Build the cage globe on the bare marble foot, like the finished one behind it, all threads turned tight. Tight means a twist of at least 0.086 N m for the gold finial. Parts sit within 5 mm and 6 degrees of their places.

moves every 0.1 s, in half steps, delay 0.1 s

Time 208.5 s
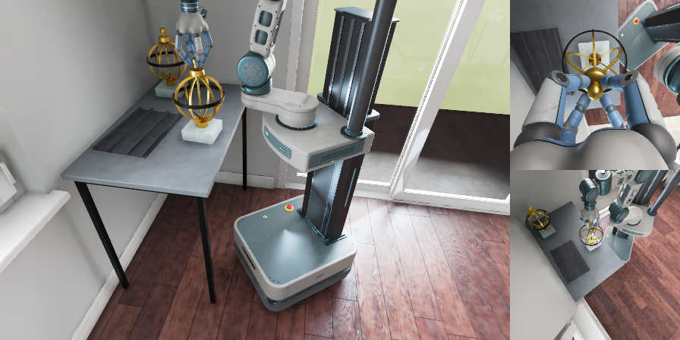C537 R448591533500600500543500410027t500477658i523500658m500523658r477500658e517526512

Rt500503500i495500500m500499500r501500499
Rt500502498i496500498m500496498r506500497
Rt500505497i492500496m500491496r510500495
Rr511500495
R500500500500508500500r510500496
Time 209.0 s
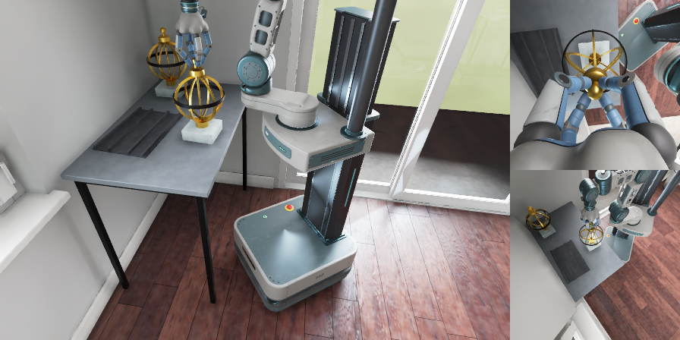C537 R448591533500600500543500410024t500479657i522500658m500522658r478500658e517526512

R500500500500548500500
R500500500500590500500
R500500500500612500500m500492496
R500500500500616500500t500506498i491500496m500491496r511500496
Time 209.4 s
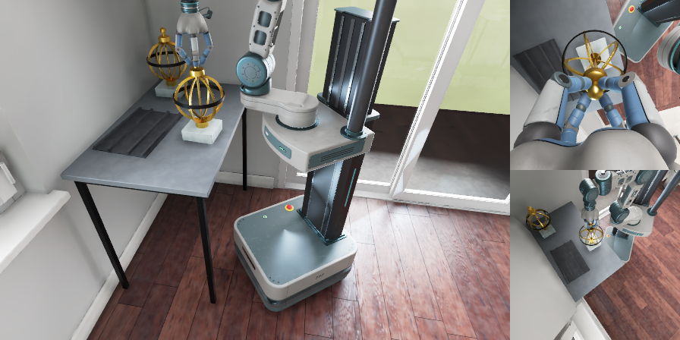C537 R448591533500600500501500400023t500479657i521500658m500522658r479500658e515526508

R500500500500616500500t500507497i490500495m500490495r512500495
R500500500500616500500i489500495m500489495
R500500500500616500500r512500494
R500500500500616498500
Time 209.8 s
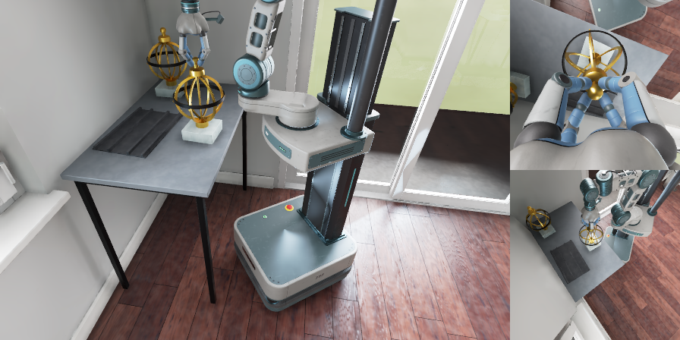C537 R448591533500600500432499426023t500479657i521500657m500522657r479500658e513526503

R500500500500616498500
R500500500500616500500
R500500500500616500500
R498500500500616500500
